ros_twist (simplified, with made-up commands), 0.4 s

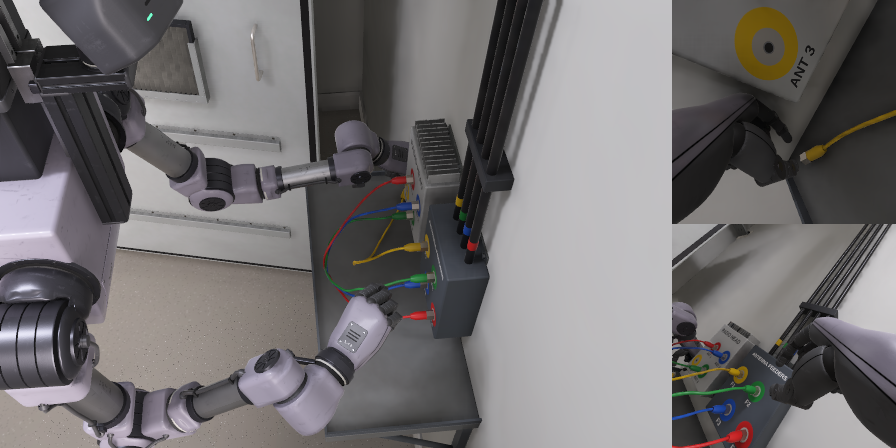R 491 -59 275, 58 60 -55, 34 44 83, 13, tips 15 27 125, 22 67 126, 5 43 74, -11 40 66, -27 38 59. L 622 412 57, 19 38 -90, -96 24 -10, 13, tips 15 -27 124, 22 -66 125, 5 -43 74, -11 -40 66, -27 -38 59. Base. Camera 379 -616 1211, 4 62 -79, 100 -8 -1

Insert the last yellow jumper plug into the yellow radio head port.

right_twist: {linear: {x: 0.000, y: 0.000, z: 0.000}, angular: {x: 0.00, y: 0.00, z: 0.00}}
right_gripper: {position: 0.014}
right_thumb: {thumb_x: 0.000, thumb_y: 0.000, thumb_z: 0.000}
right_index: {index_x: 0.000, index_y: 0.000, index_z: 0.000}
right_middle: {middle_x: 0.000, middle_y: 0.000, middle_z: 0.000}
right_ring: {ring_x: 0.000, ring_y: 0.000, ring_z: 0.000}
right_little: {little_x: 0.000, little_y: 0.000, little_z: 0.000}
left_twist: {linear: {x: 0.000, y: 0.001, z: -0.023}, angular: {x: -0.02, y: 0.03, z: -0.03}}
left_gripper: {position: 0.013}
left_thumb: {thumb_x: 0.000, thumb_y: 0.000, thumb_z: 0.000}
left_index: {index_x: 0.000, index_y: 0.000, index_z: 0.000}
left_middle: {middle_x: 0.000, middle_y: 0.000, middle_z: 0.000}
left_ring: {ring_x: 0.000, ring_y: 0.000, ring_z: 0.000}
left_little: {little_x: 0.000, little_y: 0.000, little_z: 0.000}
cmd_vel: {linear: {x: 0.000, y: 0.000}, angular: {z: 0.000}}
